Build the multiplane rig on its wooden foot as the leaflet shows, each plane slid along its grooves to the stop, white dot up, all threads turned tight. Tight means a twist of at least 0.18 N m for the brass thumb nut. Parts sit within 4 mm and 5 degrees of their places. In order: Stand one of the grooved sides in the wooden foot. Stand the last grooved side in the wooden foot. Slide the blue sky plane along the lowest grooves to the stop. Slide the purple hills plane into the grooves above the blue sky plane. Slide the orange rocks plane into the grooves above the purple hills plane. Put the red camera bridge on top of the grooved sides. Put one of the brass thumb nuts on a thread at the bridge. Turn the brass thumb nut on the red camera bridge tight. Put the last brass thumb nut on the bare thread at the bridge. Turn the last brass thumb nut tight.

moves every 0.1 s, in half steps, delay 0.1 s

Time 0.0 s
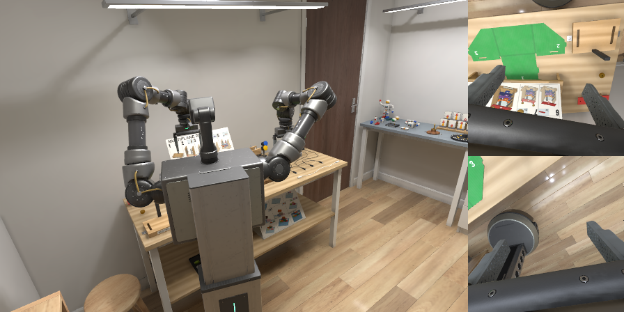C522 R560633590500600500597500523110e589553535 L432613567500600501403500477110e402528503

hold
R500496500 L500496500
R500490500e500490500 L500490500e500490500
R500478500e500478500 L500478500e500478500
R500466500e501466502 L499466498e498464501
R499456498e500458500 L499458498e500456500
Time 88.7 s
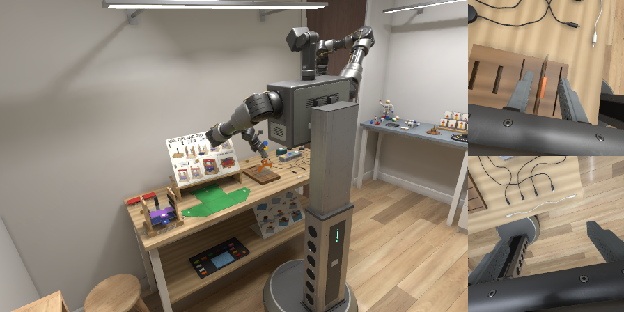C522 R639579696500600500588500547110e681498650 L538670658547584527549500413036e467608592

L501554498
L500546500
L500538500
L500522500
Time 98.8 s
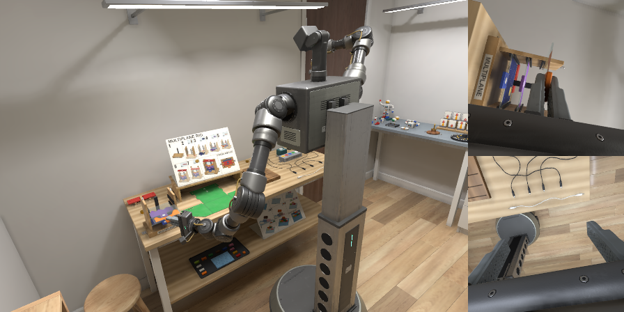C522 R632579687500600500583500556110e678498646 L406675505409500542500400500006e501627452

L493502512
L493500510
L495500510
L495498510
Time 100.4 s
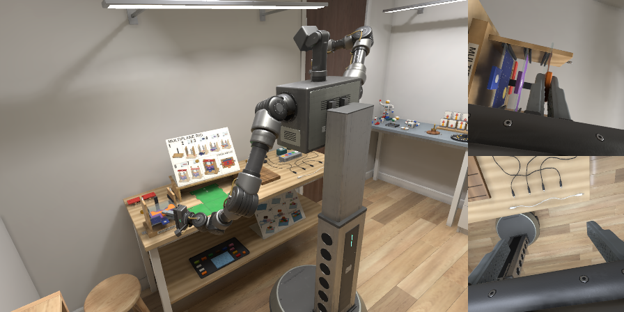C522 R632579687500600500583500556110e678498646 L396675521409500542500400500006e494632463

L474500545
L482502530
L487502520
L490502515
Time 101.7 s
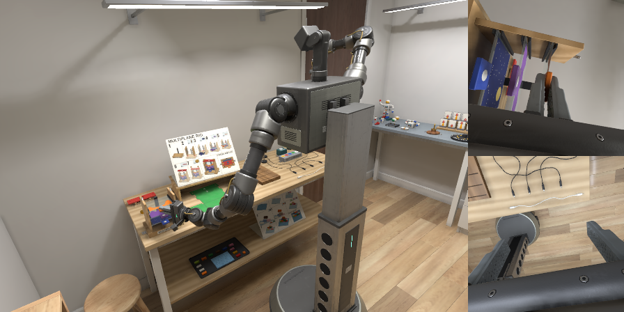C522 R632578686500600500583500556110e678498646 L392675528409499541500400500006e491634470

hold
hold
L498500501500500500500
hold
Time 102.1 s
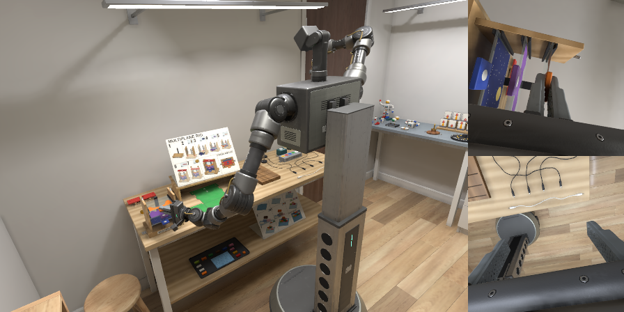C522 R632578686500600500583500556110e679498645 L392675528409499541500400500006e491634470

hold
hold
L500500500
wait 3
L500500500500500500512
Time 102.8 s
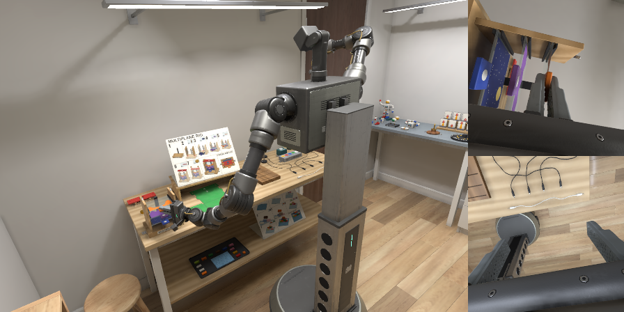C522 R632578687500600500583500556110e679498645 L392675528409499541500400500006e491634469

hold
hold
hold
L499500498
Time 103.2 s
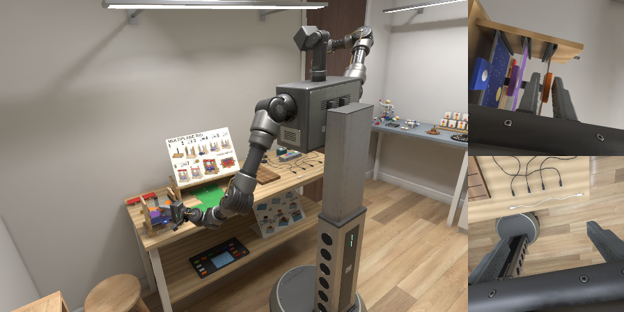C522 R632578687500600500583500556110e678498645 L392675528409499541500400500018e491634469

L507500490
L514500477
L521494465500502500500
R501500498 L520480461
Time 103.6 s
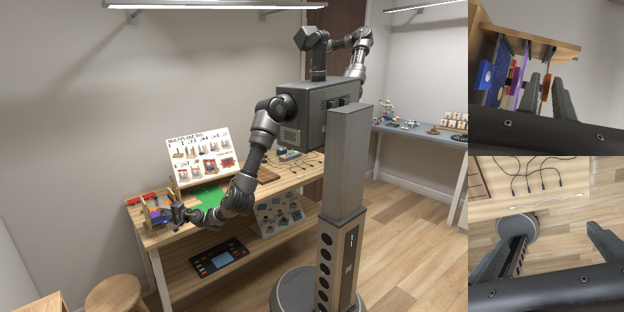C522 R632578687500600500583500556110e678498645 L394675524409500542500400500018e493633466

L506446469
R502500499 L487410483
L471380494
L465368500
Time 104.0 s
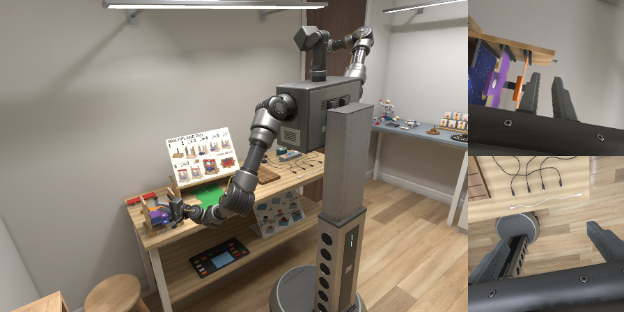C522 R632578687500600500583500556110e679498645 L393659520409500542500400500018e490622454

L459362503
L458362506
L459360510e441400469
L464362513e443394475
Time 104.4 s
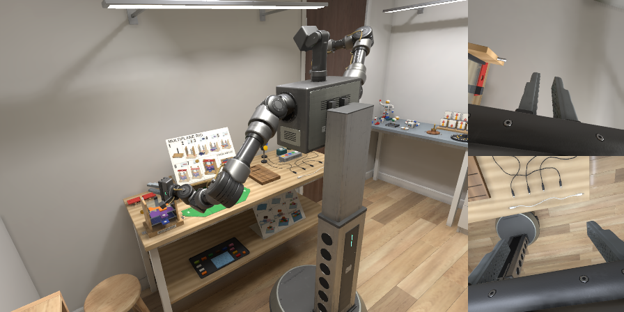C522 R632579687500600500583500556110e679498645 L385633521409500542500400500018e479604446

L475360515e455396475
L492360517e488432474
L522364510e536486465
L548368501e568528462
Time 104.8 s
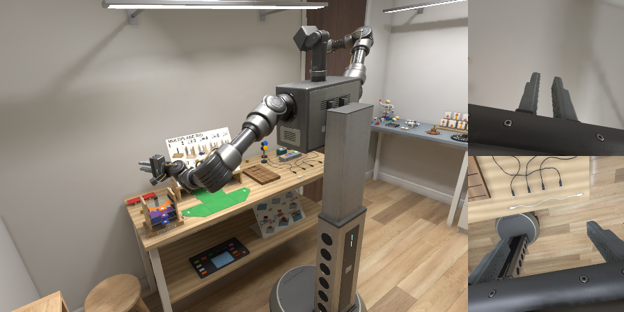C522 R632579687500600500583500556110e679498645 L382609524409500542500400500018e474590442

L565378487e574542468
L565388487e562538478
L549412490500500500500e540526488
R496500501 L528438496e516514499
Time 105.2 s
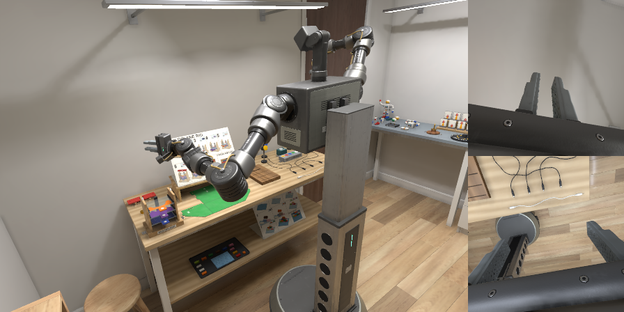C522 R633578686500600500583500556110e679498645 L396584522409500542501400500018e488597436

L510468499
L502488501
hold
hold
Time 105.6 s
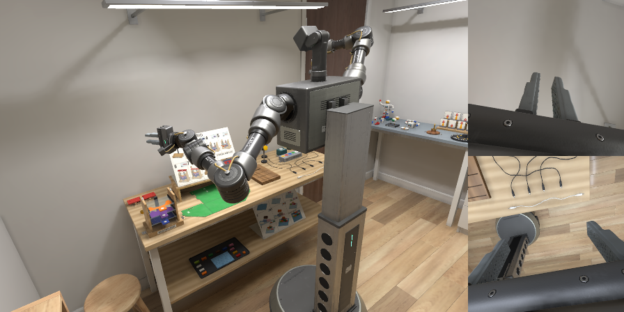C522 R632579687500600500583500556110e678498646 L397580522409500542500400500018e489598436

hold
hold
R502500499 L499500502
L499500504
hold
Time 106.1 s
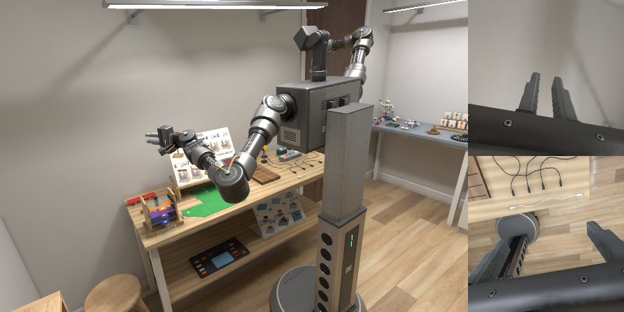C522 R632579687500600500583500556110e679498645 L397580522409500542500400500018e488598436

hold
L500498500
hold
hold
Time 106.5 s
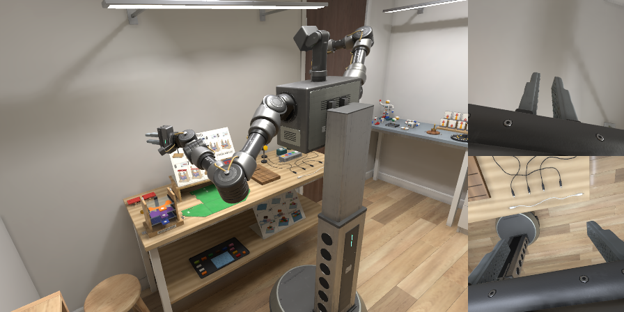C522 R632578687500600500583500556110e679498645 L397580522409500542500400500018e488598436

R499500502 L499500498 B500500501
B500500508
B500500518
R499500498 B500500529
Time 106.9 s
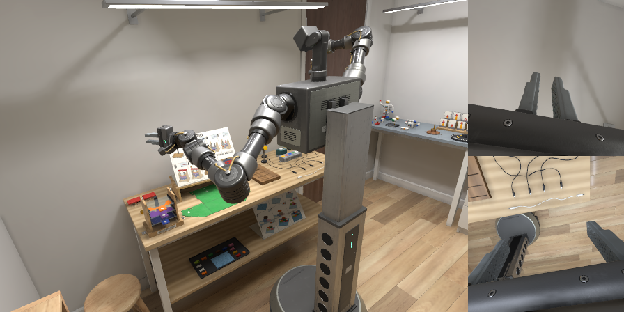C522 R630579687500600500582500557110e678498646 L397580520409500541500400500018e489597435

R498500499 L499502496 B500500539
R496500499 B500500547
B500500555
R498498499 L499500498 B500500562
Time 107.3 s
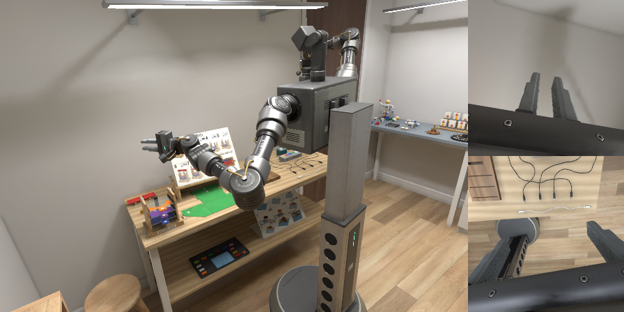C522 R607579691500600500573500568110e659498658 L401580491404500527500400500018e505598420

B500500569
L501500498 B499500573
B499500576
R499500498 L501500498 B499500580
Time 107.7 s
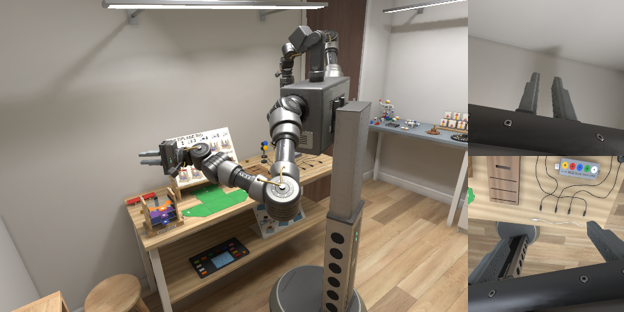C522 R573579690500600500557500582110e631498668 L415580450400500506500400500018e532597403

L501500498 B500500582
L500500500500498500500 B500500583
L500500500 B500500581
B499500578
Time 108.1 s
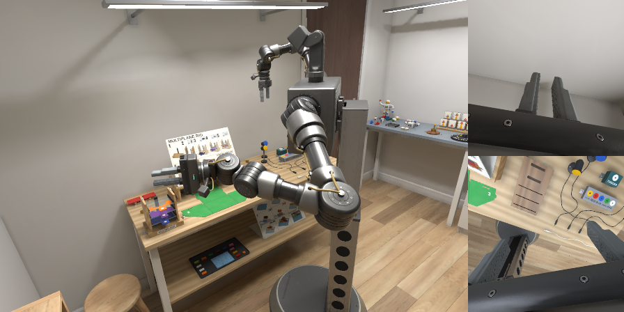C522 R535579680500600500535500594110e597498673 L440580409402500481500400500018e565598392

B499500573
B499500569
B499500563
R501500502 B499500555
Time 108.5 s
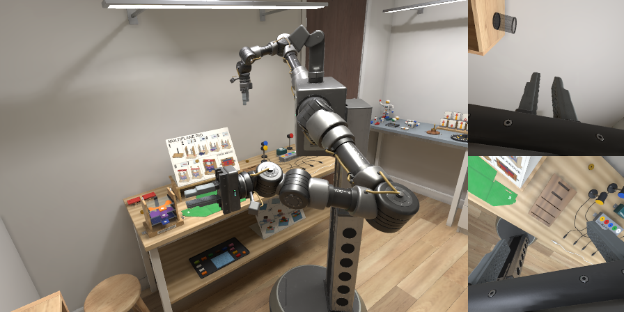C522 R506578664500600500515500599110e568498671 L470580379408500461500400500018e595598389

L499500502 B500500547
R501500504 B500500539
L497500503 B500500528
B499500518
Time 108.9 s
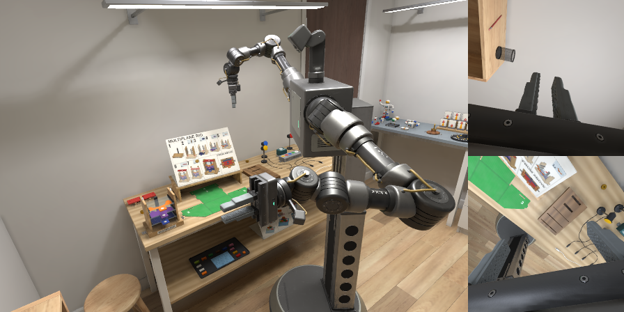C522 R491578653500600500503500600110e552498666 L488580366413500450500400500018e612598390

R502500501 L499498502 B500500509
R503500503 L499498502500502500500 B504501502
L499498502 B514500500
L496500501500500500500 B525500498
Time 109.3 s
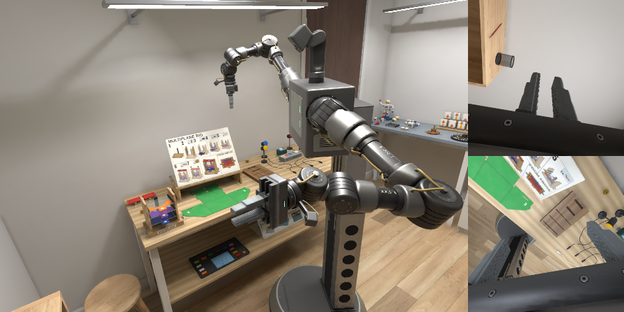C522 R488578651500600500501500600110e547498666 L491579364414499449500400500018e612598390

B537500496
B546500496
L487504500 B555500496
B561500496
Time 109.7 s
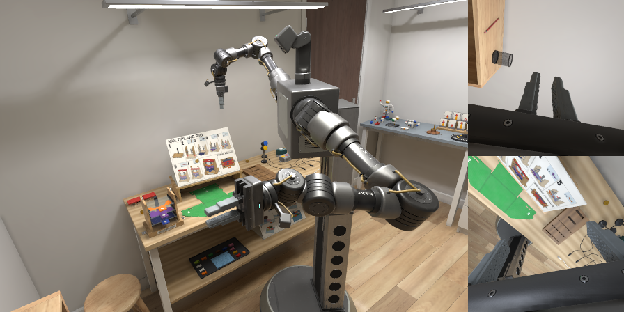C522 R468578651500600500501500600110e528498666 L471580364414500449500400500018e593598391

B565500496
B566499497
B567499498
B564499499
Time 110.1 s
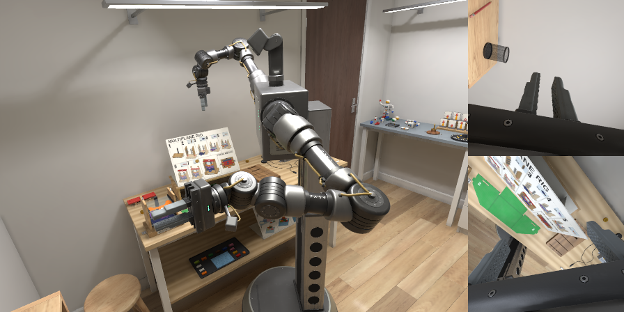C522 R441578652500600500501500600110e501498666 L441580365414500449500400500018e564598391

B560500500
B553500500
B545500500
R508498500 B535499499
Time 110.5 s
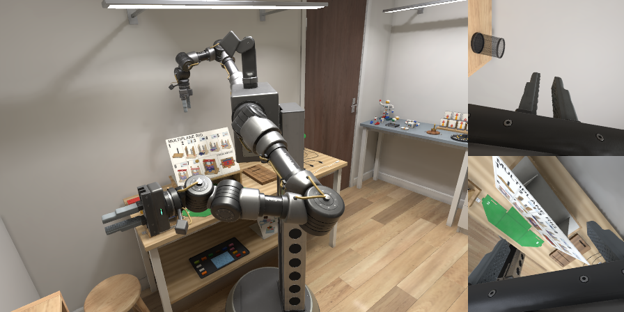C522 R416579652500600500501500600110e477498667 L417580365414500449500400500018e541598391

B524499500
B512500501
B503500501
B499500495
